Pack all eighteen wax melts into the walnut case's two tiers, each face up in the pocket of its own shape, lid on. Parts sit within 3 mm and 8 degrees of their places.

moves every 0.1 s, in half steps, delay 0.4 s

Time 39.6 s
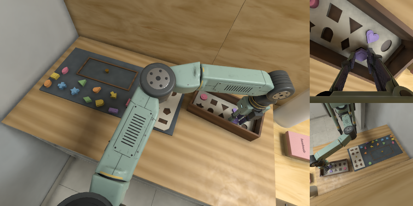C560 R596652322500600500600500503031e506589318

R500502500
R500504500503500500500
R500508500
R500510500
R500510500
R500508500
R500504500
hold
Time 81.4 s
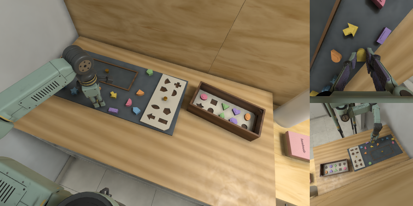C560 R446653342500600500528500404025e390602271

R616480493500484500500
R623486492500480500500
R623490492500478500500
R625492490500476497500
R625492490500474497500
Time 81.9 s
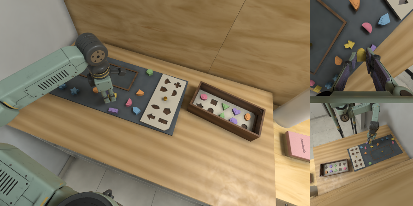C560 R463641341500600500535500406025e395594279

R625490490499472499500
R623490492500472500500
R626492492501472499500
R626492492501472499500
R625490490500472497500
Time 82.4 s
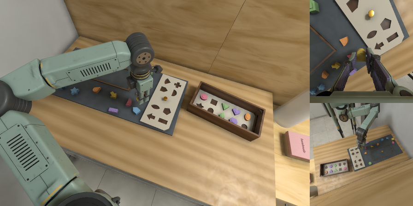C560 R496639339500600500555500416025e413585299

R623490492501474499500
R626492492501474499500e613510538
R623492492501476499500e613528535
R623496492501478499500e614516523
R616500493501484499500e610504510
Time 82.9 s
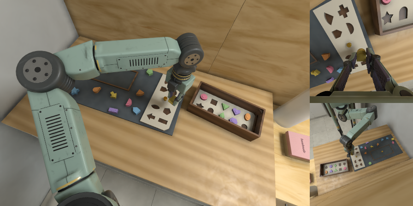C560 R530636337500600499575500433025e440578314

R606506491501486499500
R579520495501490499500
R552536499501494499500
R524554502
R507566501
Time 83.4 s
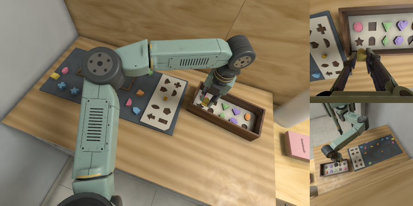C560 R563635335499600499586500449025e472580322

R499558501
R497540500
R497522500
R499512501
R500506500
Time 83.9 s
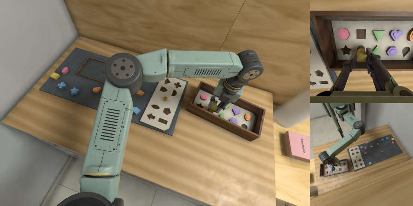C560 R573648335499600500588500453025e484586323

hold
hold
hold
hold
R500502500
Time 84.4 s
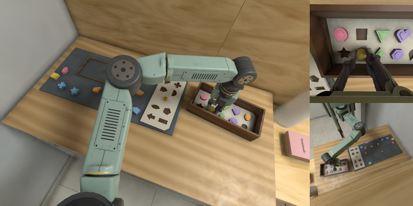C560 R573653335500600500588500453025e483589324

R500504500497500500500
R500508500
R500510500
R500510500
R500510500
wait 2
R500502500
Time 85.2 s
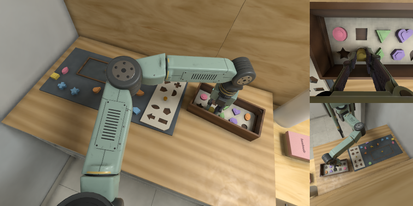C560 R573654335500600499588500453025e483590324

hold
R500502500500500500510
R500502500500500500506
hold
hold
R500500500
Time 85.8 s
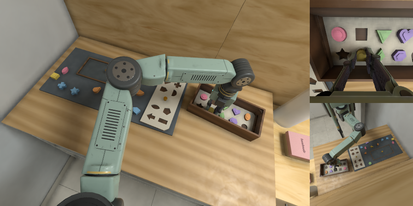C560 R573655335500600499588500453025e483590324

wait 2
R500486500
R500466500
R500438500
R496420501
R470430504
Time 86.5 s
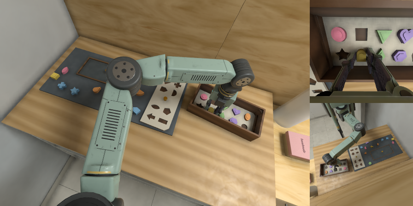C560 R573655335500600499588500453031e483590324

R439454509500502500511
R405476517500504500500
R387492518500504500500
R377502520499506501500
R377506520499506501500
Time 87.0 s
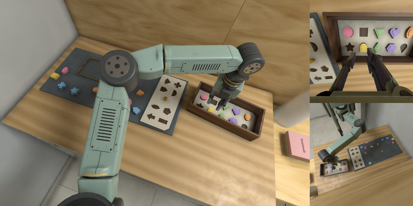C560 R568639335500600499588500453031e481583322

R375508521499506501500e386514477
R372510521499508501500
R374510520499510501500
R374510520499508501500
R371508520500508500500
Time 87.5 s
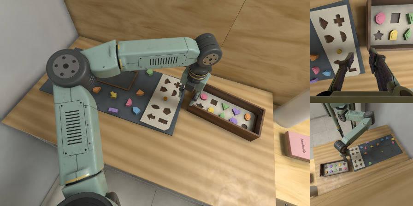C560 R537638340500600500586499448042e452581319

R372508521501510501500
R377508520500510503500
R377510520499508501500
R374510520499508501500
R377508520501508501500
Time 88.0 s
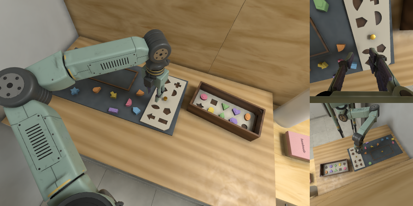C560 R502640345501600500581499441042e423585307

R372508521501508501500e446522439
R375508521500508500500e454524444
R374508520499508501500e461520449
R377508520500508503500
R374510520501506501500
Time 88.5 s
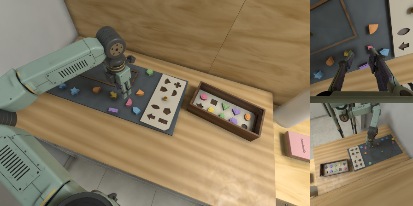C560 R469642349501600500576500435042e404590290

R377512520501506501500
R389512518
R406514516500504503500
R431518512
R456518507
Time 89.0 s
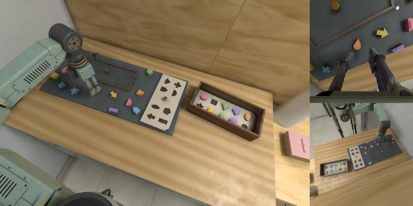C560 R434645354501600500571499430042e393596276

R479514504
R491510503
R499506501500500500500
hold
hold
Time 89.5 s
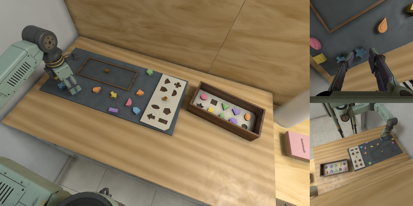C560 R415649357500600500569500428042e391599271

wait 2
R500506500
R501514499
R501520499
R501520501
R500514500
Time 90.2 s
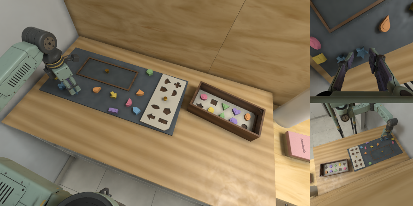C560 R414650357500600500569500428042e390599270

R500510500500500500480
R500506500
hold
hold
R500500500
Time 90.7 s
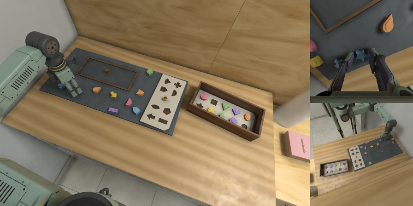C560 R414654357500600500569500428042e390601270

hold
hold
R500486500
R503468500
R520452497
R542448495500498500500
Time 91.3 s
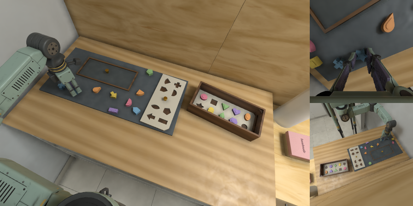C560 R414655357500600500569500428027e390602270

R576456490500494500500
R605472487500490500500
R620484486500488500500
R627488485499486499500
R629490483499484499500e532488550
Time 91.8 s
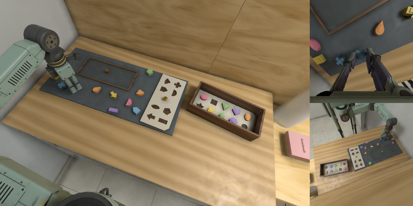C560 R419646356500600500570500428027e391597271

R625490484499484499500e535492553
R627492485500484497500e543484556
R625492484501482499500e549480556
R629492483500480500500
R629490483499480499500
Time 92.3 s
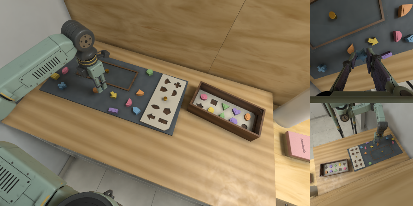C560 R450641353499600500578500437027e397592281

R627490485500480497500
R625492484501480499500
R627492485500482500500
R625492484500482500500
R626490483500482497500
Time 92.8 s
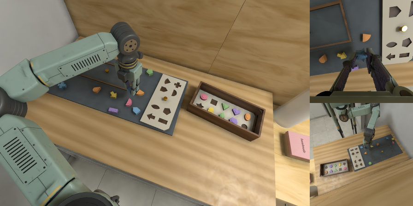C560 R485638349499600500587500452027e412586298

R625490484500484497500
R627492485501484499500
R626494483501486499500
R620498486501488499500
R610504487501490499500
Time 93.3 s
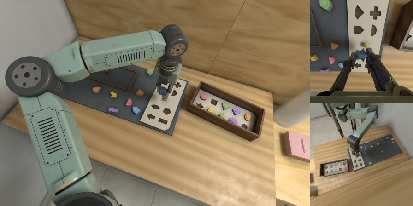C560 R519636346499600500595501468027e436580313

R588518490501494499500
R558532494501496499500
R528552498
R508568500
R499560501
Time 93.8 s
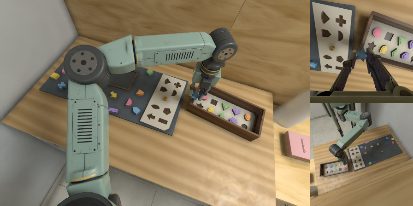C560 R553635342499600499598501480027e466578320

R497542500
R500524500e497520506
R499514501
hold
hold
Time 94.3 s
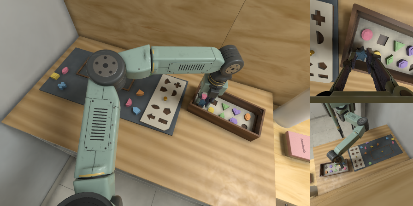C560 R561649341500600500598500482027e473584323

hold
hold
hold
R499502499
R499504499500498497500
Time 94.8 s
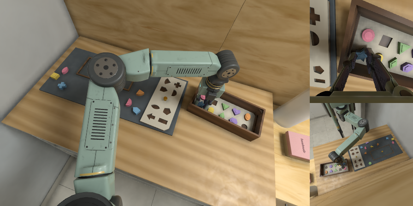C560 R561652341500600500598500482027e472587324

R499508499
R500510500
R500510500
R500510500
R500506500
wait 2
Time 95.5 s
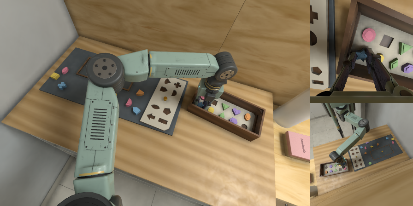C560 R561654341501600500598499483027e471588324

R500500500500500500510
R500500500500500500507
hold
hold
hold
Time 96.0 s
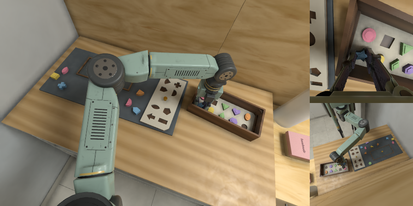C560 R561655341501600500598499483028e471588324

hold
R500486500
R500468500
R500442500
R496426501
R473432507
R445450512499502501500
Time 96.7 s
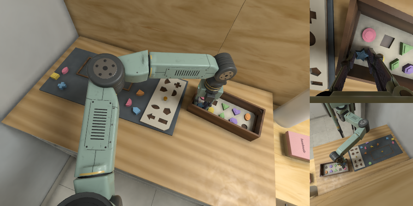C560 R561654341501600500598499483034e471588324

R413472520
R395490524500502500500
R384500527500504500500
R382506528
R379508528499504501500
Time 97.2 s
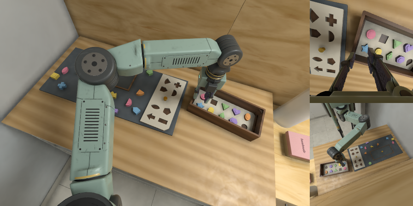C560 R555638342501600500598499482034e466580321

R379508528499504501500
R384506527499506501500
R382506528500506503500
R381508527500506503500
R382508528500504500500
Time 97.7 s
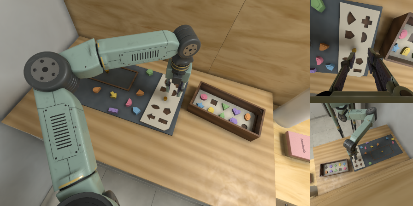C560 R524638349501600500598499479034e439580314

R382506528500504500500e435522457
R379506528500506503500
R379508528500506503500
R384508527500506500500
R381508527500506500500
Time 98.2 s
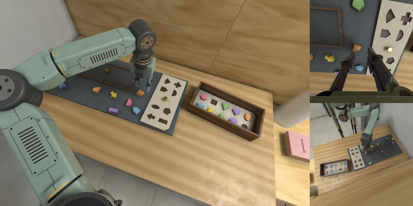C560 R492639355501600500597499474034e418584302

R379508528500506503500
R381506527500504503500
R384506527501504501500
R384508527501506501500
R384508527
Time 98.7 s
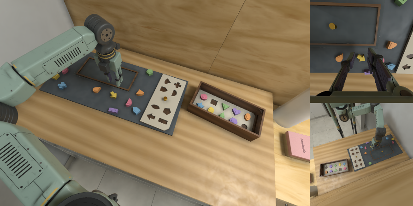C560 R459641362501600500595499469034e404589290

R385506528501504501500
R382506528501504501500
R381508527500504503500
R385510528500504503500
R396514526
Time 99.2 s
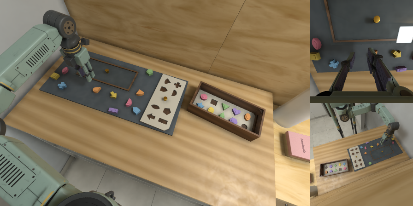C560 R427643369501600500593499464034e399592284

R415516522501502501500
R440514516
R463514511
R480514508
R490512504
